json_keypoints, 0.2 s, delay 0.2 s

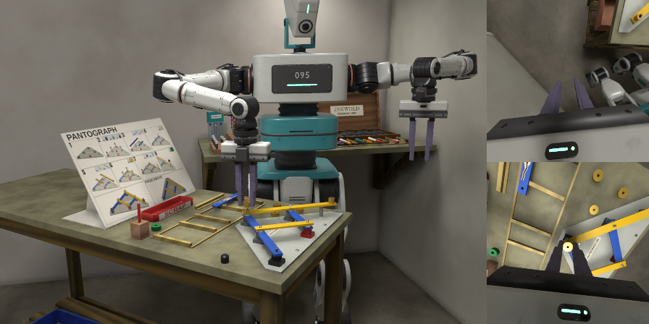R 477 -189 75, 0 0 -100, 26 97 0, 23. L 351 328 168, 0 0 -100, -32 -95 0, 31. Base. Camera 1601 -176 435, -98 -2 -22, -1 100 -2
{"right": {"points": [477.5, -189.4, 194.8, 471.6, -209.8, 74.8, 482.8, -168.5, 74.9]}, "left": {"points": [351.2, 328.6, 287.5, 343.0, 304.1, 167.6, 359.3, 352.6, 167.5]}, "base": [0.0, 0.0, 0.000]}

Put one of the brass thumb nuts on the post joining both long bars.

{"right": {"points": [475.6, -189.8, 187.9, 473.7, -198.1, 67.7, 479.0, -178.8, 68.0]}}
